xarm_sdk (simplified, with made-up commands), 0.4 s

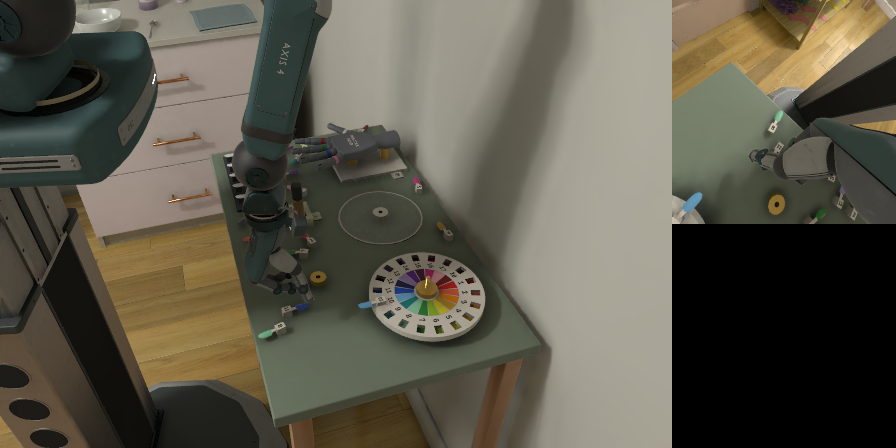R 346 -21 856, 59 15 -80, -77 -19 -61, 0, tips 55 40 119, 20 47 121, 6 33 82. Base. Camera 393 -664 1517, 2 77 -64, 100 -4 -2
arm.set_servo_cartesian([346.0, -21.1, 855.7, -142.7, -0.1, -75.9])
arm.set_gripper_position(0)
arm.move_thumb(54.8, 39.5, 119.0)
arm.move_index(20.1, 47.1, 121.4)
arm.move_middle(5.8, 33.0, 82.2)
base.move(0.0, 0.0, 0.0)

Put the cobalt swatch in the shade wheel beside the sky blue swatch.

arm.set_servo_cartesian([311.0, -19.4, 835.3, -143.3, -0.1, -75.2])
arm.move_thumb(54.6, 39.1, 118.8)
arm.move_middle(5.7, 32.8, 82.4)
